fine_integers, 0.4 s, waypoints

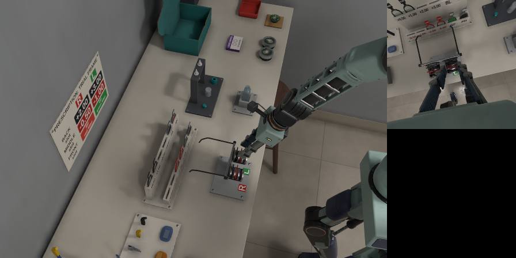R 452 -101 147, 40 -3 -91, -9 -100 0, 33. Camera 489 653 1247, 10 -59 -80, -98 -18 0
45230,-10142,14661,30543,-1416,6489,3318

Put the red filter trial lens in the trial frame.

50588,-12746,17490,30550,-1419,6468,3317
